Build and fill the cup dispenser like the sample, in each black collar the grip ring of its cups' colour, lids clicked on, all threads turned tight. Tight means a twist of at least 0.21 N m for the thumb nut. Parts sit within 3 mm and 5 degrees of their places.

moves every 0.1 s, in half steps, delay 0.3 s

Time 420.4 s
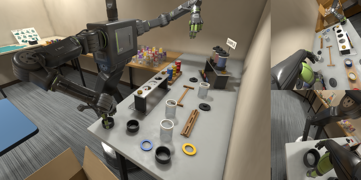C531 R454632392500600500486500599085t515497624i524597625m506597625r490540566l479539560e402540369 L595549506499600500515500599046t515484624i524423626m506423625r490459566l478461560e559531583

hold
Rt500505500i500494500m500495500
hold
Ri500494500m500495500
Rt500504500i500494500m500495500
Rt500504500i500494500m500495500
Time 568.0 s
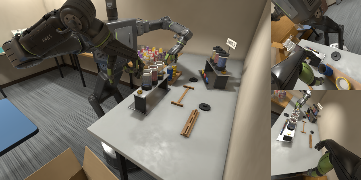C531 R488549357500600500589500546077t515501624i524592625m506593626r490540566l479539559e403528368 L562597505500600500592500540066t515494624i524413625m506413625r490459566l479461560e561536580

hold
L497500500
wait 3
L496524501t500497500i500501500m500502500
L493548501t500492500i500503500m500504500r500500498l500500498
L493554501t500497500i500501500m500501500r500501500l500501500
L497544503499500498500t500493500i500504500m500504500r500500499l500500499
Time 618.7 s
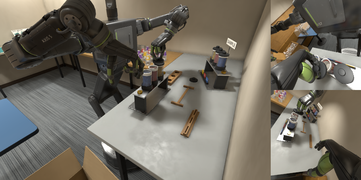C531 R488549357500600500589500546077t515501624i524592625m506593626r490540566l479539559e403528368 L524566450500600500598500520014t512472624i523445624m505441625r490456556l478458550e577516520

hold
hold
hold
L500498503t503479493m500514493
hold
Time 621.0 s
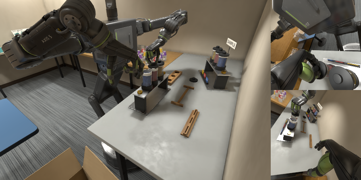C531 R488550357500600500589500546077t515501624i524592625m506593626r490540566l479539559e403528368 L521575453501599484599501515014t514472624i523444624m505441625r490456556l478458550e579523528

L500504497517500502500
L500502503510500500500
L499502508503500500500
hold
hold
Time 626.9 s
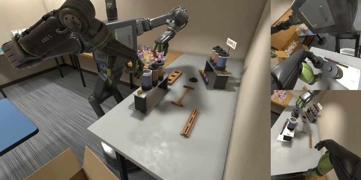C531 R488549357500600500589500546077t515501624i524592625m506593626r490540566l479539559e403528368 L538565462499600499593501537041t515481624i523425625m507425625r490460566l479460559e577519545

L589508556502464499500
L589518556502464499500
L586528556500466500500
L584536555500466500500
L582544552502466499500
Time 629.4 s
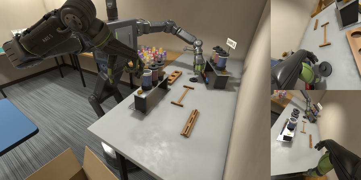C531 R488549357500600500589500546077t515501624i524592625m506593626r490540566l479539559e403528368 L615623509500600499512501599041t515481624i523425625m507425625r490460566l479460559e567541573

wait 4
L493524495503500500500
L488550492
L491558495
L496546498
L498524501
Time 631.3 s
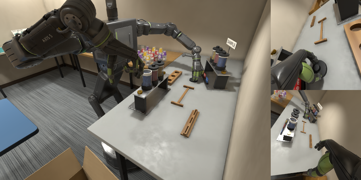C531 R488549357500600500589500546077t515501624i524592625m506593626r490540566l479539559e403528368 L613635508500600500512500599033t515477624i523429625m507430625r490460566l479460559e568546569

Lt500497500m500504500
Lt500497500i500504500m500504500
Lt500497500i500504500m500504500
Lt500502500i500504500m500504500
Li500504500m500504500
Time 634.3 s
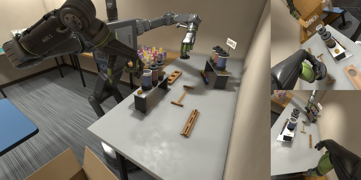C531 R488549357500600500589500546077t515501624i524592625m506593626r490540566l479539559e403528368 L575573481500600501557499582012t516472624i523449624m506441625r490458556l478458551e567527571

L412464441500532503500e523464424
L410472439498532501500e521470415
L409484438498532501500e517476408
L406492437498532501500t499479493i498506498e513480400
L408502439500532500500t499477492i498506497m500515492e507484393
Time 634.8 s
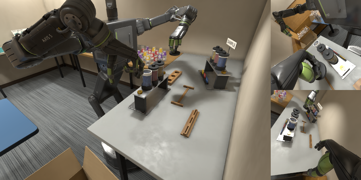C531 R488549357500600500589500546077t515501624i524592625m506593626r490540566l479539559e403528368 L553561465500600501578499563012t516472624i524449624m505441626r490457555l478458550e574519554

L408508439498534501500t499479493e500490388
L408512439498534501500t500477492m500516492e494496386
L410512442498532501500t500474491i498508497m499517491e484500383
L417518447498530501500t501471489i498509496m499519490e477504391
L430526457498524501500t501469487i498510495m500519489
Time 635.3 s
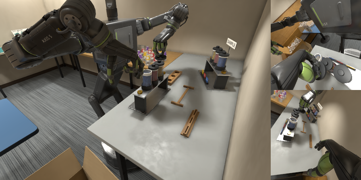C531 R488549357500600500589500546077t515501624i524592625m506593626r490540566l479539559e403528368 L526562446500600502594500533012t515472624i523449624m506441625r490457555l478458550e576513520

L457536473498516501500t501468487i497512495m502522488
L482540491i497511496m500523488
L497528503t500471489i498509497m500522489
Lt500477492i499505498m500519491
hold
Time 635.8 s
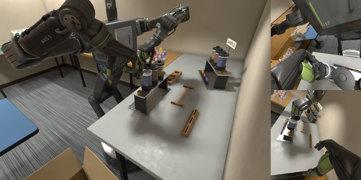C531 R488550357500600500589500546077t515501624i524592625m506593626r490540566l479539559e403528368 L510570435499600501599500514010t514471624i523451624m505441626r490457555l478458550e572517501

L500498503i498503499m498520490
hold
hold
hold
hold
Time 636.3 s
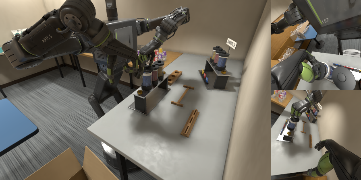C531 R488549357500600500589500546077t515501624i524592625m506593626r490540566l479539559e403528368 L510571435499600501599501515011t513471624i523450625m506440626r490457555l478458550e573518500

hold
hold
L499498506
Lt502477493m498521489
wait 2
Lt504475492
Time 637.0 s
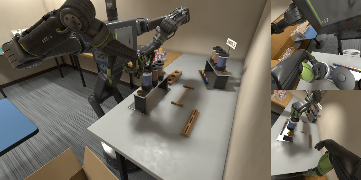C531 R488549357500600500589500546077t515501624i524592625m506593626r490540566l479539559e403528368 L511571436499600501599501515011t513471624i523451625m507441626r490457555l478458550e573518501

Li500502499m495520489
hold
hold
L498502510493500498500
L496504517486500499500
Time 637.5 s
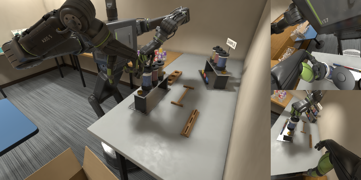C531 R488549357500600500589500546077t515501624i524592625m506593626r490540566l479539559e403528368 L511571436499600501599501515010t514472624i523451624m505441626r490457555l478458550e573518501

L497506521482500500500
L497506521483500501500
L495506519483500501500t498478492e509500529
L496506517484500500500e507498528
L497506513490500500500
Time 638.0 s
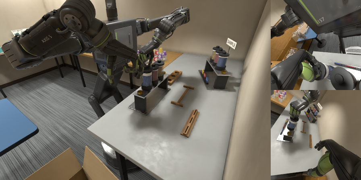C531 R488549357500600500589500546077t515501624i524592625m506593626r490540566l479539559e403528368 L510573439499599490599502515009t517470624i524451624m503442626r490457555l478458550e575519507

L499506506
L499504498t496478492m502521488
L501502494
L501500494
L499498496502500499500
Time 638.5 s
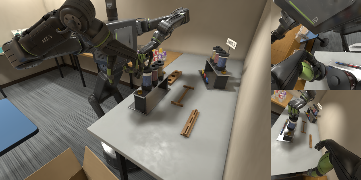C531 R488549357500600500589500546077t515501624i524592625m506593626r490540566l479539559e403528368 L509575440499598482599504514009t517470624i524451624m503442626r490457555l478458550e576519511

L501498494510500500500
L501502494518500503500
L501504494521500503500t495478492i499502499
L500502497518500503500
L500502503
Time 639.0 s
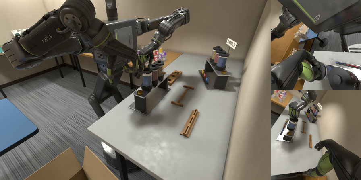C531 R488549357500600500589500546077t515501624i524592625m506593626r490540566l479539559e403528368 L509575438499599487599503515009t517470624i523451624m503442626r490457555l478458550e576519508

L499502508
hold
Lt495478492m501522487
hold
hold
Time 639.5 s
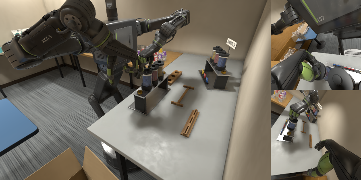C531 R488549357500600500589500546077t515501624i524592625m506593626r490540566l479539559e403528368 L509576438497600498599503515009t516470624i523451624m503442626r490457555l478458550e574521504

Li500500501m498521487
hold
L500506503
L500512503t501476492i500500499m496521488
L500516503t503474491i500501499m496522488
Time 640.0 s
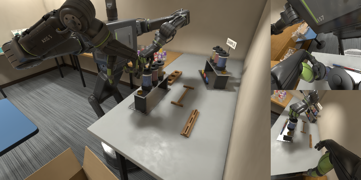C531 R488549357500600500589500546077t515501624i524592625m506593626r490540566l479539559e403528368 L509577438497600497599503515011t511472624i523451625m508441626r490457555l478458550e574521504

L500520503t504470489i499502498m496523487
L500524503t508467487i497512494m498519491
L501526502t509466486i497512494m499521490
Lt509466486i497509495m499521490
Li499502498
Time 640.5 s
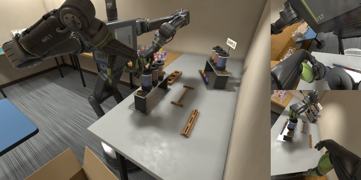C531 R488549357500600500589500546077t515501624i524592625m506593626r490540566l479539559e404528368 L509577438498600497599503515009t509472623i523455623m506441626r490457555l478458550e574521504

L500518500i500502498e499504496
L500510500
L498504501
L500498503
L498494504
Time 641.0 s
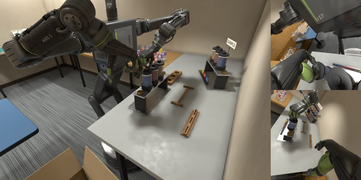C531 R488549357500600500589500546077t515501624i524592625m506593626r490540566l479539559e404528368 L510577438498600497599503515004t510470623i520462618m508440626r490457555l478458550e574520504

L499490506
Lt506476491i500499501m497520490
L500494503t505479493i500498502m497520491
L500496503
L500496503
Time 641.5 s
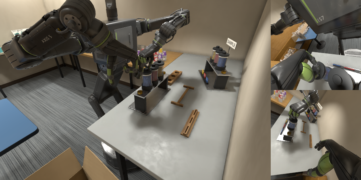C531 R488549357500600500589500546077t515501624i524592625m506593626r490540566l479539559e403528368 L509576438497600497599504515004t511469623i520461619m509438627r490457555l478458550e574520504

hold
hold
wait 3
L502500506498500501500
L504502507497500505500
L504502507497500505500t504480494i501499501m495521490
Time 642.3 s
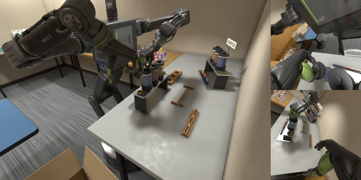C531 R488549357500600500589500546077t515501624i524592625m506593626r490540566l479539559e403528368 L509576438497600497599504515003t512469623i520461619m510438628r490457555l478458550e574520504

L501502504
L500502503i501498501
Lt501481494i500500501
L498500504t499487496i501498502m505518492
Lt497487496
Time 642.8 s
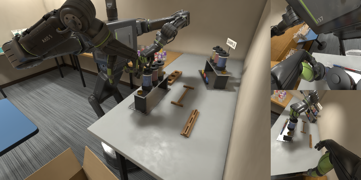C531 R488549357500600500589500546077t515501624i524592625m506593626r490540566l479539559e403528368 L510577439494600496599507515003t514468624i521460621m500440627r490457555l478458550e575523506

Li500499501
Lt497482494i499501499m499519491
L500500503t498478492i499503498m498520490
Lt499482494m498516493
L505498503t500494499i500500501m499506498
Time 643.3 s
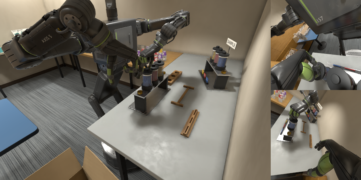C531 R488549357500600500589500546077t515501624i524592625m506593626r490540566l479539559e403528368 L510577439494600496599507515006t513470624i521458623m507440628r490457555l478458550e575523506

L509498505t502501500i501496502m497499500
L509496505t503503500i501494502m499497500
Lt502505500i501493501m500495499
L504498502t502515500i502477503m499484498r500502504l500501503
L501498502t502511500i502474502m499483496
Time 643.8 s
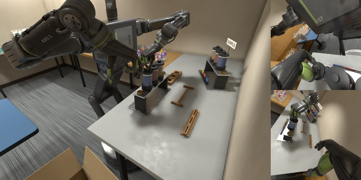C531 R488549357500600500589500546077t515501624i524592625m506593626r490540566l479539559e403528368 L511576439494600496599507515008t511471624i521458622m508438628r490457555l478458550e576523507

Lt502505500i501476502m499491498r500502507l501502506
Lm499499499r500500504l500501503
Lm500503501r500500503
Li500498500r500500502l500500502
L501494504r500500502
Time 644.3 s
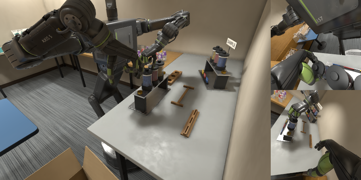C531 R488549357500600500589500546077t515501624i524592625m506593626r490540566l479539559e403528368 L512576439494600496599507515041t515482624i524428625m507423625r490459562l479460556e576523507

L504472507500498500500m500501500r500500502
L512448514500494500500r500500502l500500502e501468523
L534438532500484500500
L558440551503474500500r500501501
L574448564503468500500l501500501
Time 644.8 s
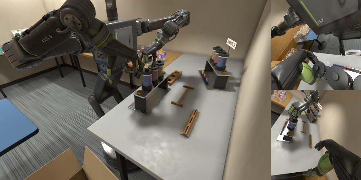C531 R488549357500600500589500546077t515501624i524592625m506593626r490540566l479539559e403528368 L512572440494600496599507516041t515481624i524426625m507425626r490459564l478460558e576522508

L576456567503468500500e501484608
L579460567503466500500e494490609
L578462565503466500500e488498601
L576466564504466499500e483502595
L579468567504466499500e477504592
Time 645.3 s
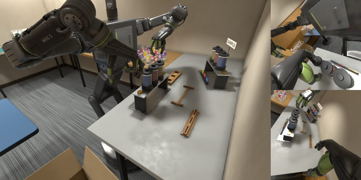C531 R488549357500600500589500546077t515501624i524592625m506593626r490540566l479539559e403528368 L532557456495600496589506544040t515481624i524426625m507425625r490460566l479460560e577515538

L580470568504466499500
L580470568503466497500
L582472567503466497500
L581474566502464499500
L582476567502464499500
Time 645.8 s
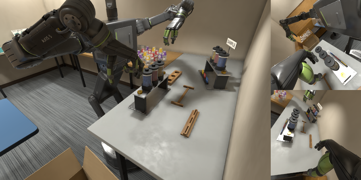C531 R488549357500600500589500546077t515501624i524592625m506593626r490540566l479539559e403528368 L551550471497600498573504568040t515481624i524426625m507425625r490460566l479460560e572517558

L578478565504466499500e473510546
L566482557504470499500
L553484545502478499500
L529490525502488499500
L509496511
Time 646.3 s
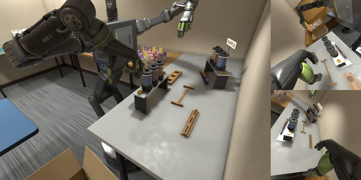C531 R488549357500600500589500546077t515501624i524592625m506593626r490540566l479539559e403528368 L575543490498600499545502590040t515481624i524426625m507425625r490460566l479460560e563522576

hold
L497498500
L497498500499500498500
hold
hold
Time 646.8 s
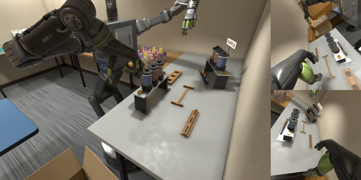C531 R488549357500600500589500546077t515501624i524592625m506593626r490540566l479539559e403528368 L579542494499600499540501592040t515481624i524426625m507425625r490460566l479460560e562523577

hold
hold
hold
L497498500
hold
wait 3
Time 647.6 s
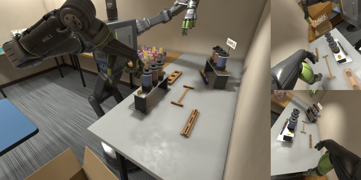C531 R488549357500600500589500546077t515501624i524592625m506593626r490540566l479539559e403528368 L579542493499600499540501592040t515481624i524426625m507425625r490460566l479460560e562523577

hold
hold
hold
hold
hold
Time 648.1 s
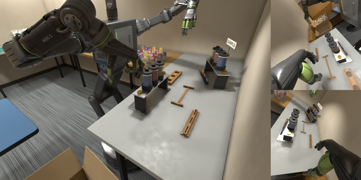C531 R488549357500600500589500546077t515501624i524592625m506593626r490540566l479539559e403528368 L579542493499600499540501592040t515481624i524426625m507425625r490460566l479460560e562523577

hold
hold
hold
hold
hold
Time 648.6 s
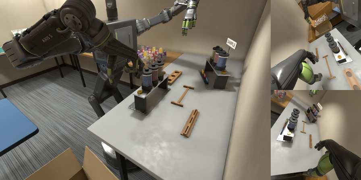C531 R488549357500600500589500546077t515501624i524592625m506593626r490540566l479539559e403528368 L579542493499600499540501592040t515481624i524426625m507425625r490460566l479460560e562523577

done
